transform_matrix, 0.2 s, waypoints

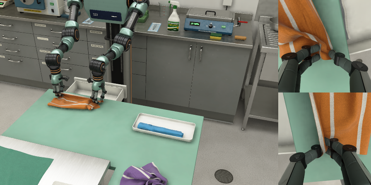R 644 -112 874, 6 9 -99, 100 0 6, 0, tips 0 -4 145, 12 1 146, -12 3 148. L 626 138 868, 2 0 -100, -93 36 -2, 17, tips 0 17 145, 12 -18 146, -12 -17 147. Base. Camera 1964 765 1884, -81 -23 -55, -28 96 1
right matrix: -0.001 0.998 0.055 0.644 0.996 -0.004 0.087 -0.112 0.088 0.055 -0.995 0.874; gripper: 0.000; thumb: 0.000 -0.004 0.145; index: 0.012 0.001 0.146; middle: -0.012 0.003 0.148
left matrix: -0.358 -0.934 0.015 0.626 -0.934 0.358 -0.005 0.138 -0.001 -0.016 -1.000 0.868; gripper: 0.017; thumb: 0.000 0.017 0.145; index: 0.012 -0.018 0.146; middle: -0.012 -0.017 0.147
base: 0.000 0.000 0.000

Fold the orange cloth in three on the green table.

right matrix: -0.001 0.999 0.054 0.645 0.996 -0.004 0.088 -0.112 0.088 0.054 -0.995 0.873; thumb: 0.000 0.021 0.129; index: 0.012 -0.017 0.135; middle: -0.012 -0.019 0.135
left matrix: -0.358 -0.934 0.012 0.626 -0.934 0.358 -0.004 0.139 -0.001 -0.013 -1.000 0.864; gripper: 0.009; thumb: 0.000 0.013 0.145; index: 0.012 -0.013 0.146; middle: -0.012 -0.012 0.147
